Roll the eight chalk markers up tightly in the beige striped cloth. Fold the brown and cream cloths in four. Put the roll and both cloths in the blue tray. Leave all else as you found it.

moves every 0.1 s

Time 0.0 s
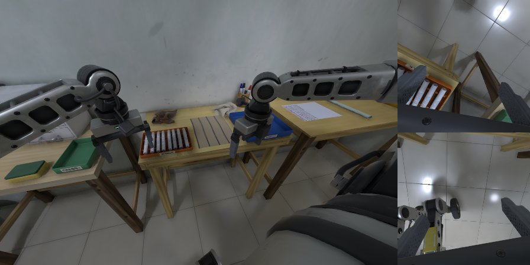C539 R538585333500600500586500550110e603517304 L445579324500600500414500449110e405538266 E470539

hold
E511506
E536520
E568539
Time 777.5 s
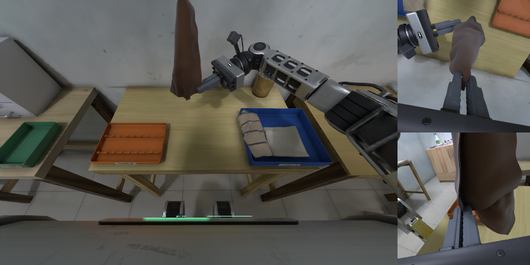C556 R499562330414524456454500589002e586549294 L492511341500598518400501496010e436483293 E500556

hold
hold
hold
hold
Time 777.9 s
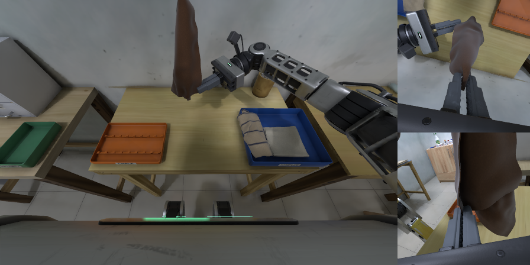C556 R499562330414524456454500589002e586549294 L492511341500598518400501496010e436483293 E500556

hold
hold
R505498500501502497500 L497501499500495499500
R510496500503505493500 L493501498499489498500
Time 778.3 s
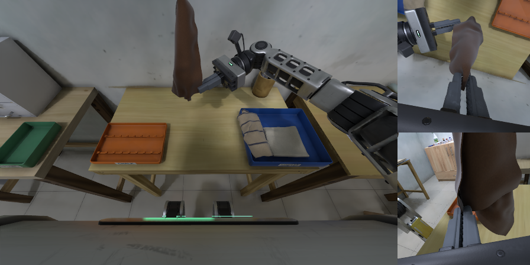C556 R501562330414527458456501590002e588548294 L491512341500598517400502491010e436483293 E500556

R513494500503506492500 L492501498499487498500
R512494500503505492500 L492502498499487498500
R512494500503505492500 L493503498499487497500
R511493500503506492500 L493503498499487497500
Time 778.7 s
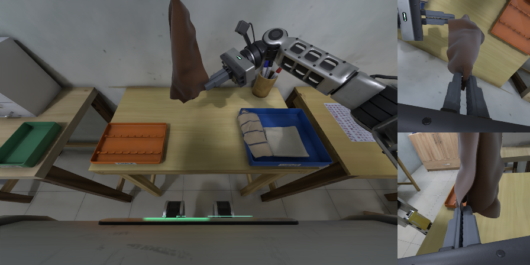C556 R506559330414540467464501593002e595544292 L488513340501599516404506471010e432483292 E500556

R511493500503506492500 L493503497499487498500
R511492500503505492500 L493503497499488498500
R511492500503505492500 L493502497499488497500
R511492500503506492500 L494503497498487497500
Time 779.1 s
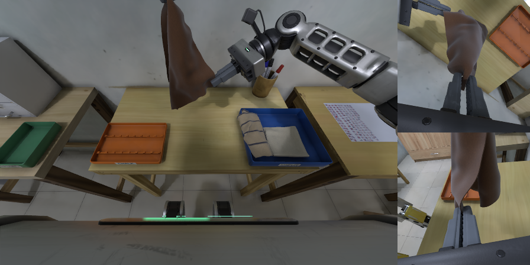C556 R511556330417551476472500596002e601538289 L485514338502599515412508454010e429484292 E500556

R511492500502505491500e511483495 L494503497498486497500
R511491501502505489500e508479498 L494504497497486497500
R511490501502505488500 L493504497497486496500
R511489501502504488500 L493504497497485496500e490500496
